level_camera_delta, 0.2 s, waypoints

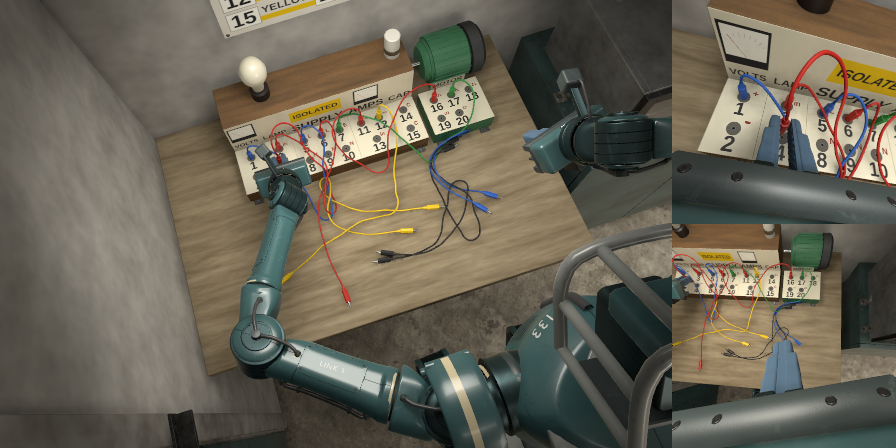R 257 791 416, -24 84 48, 84 -7 54, 0. L -212 1093 540, -22 65 73, 96 0 29, 11. Base. Camera 2051, -7 94 33, 100 8 0

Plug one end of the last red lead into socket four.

R500500500500500500501 L503503499500500500489 B500500500
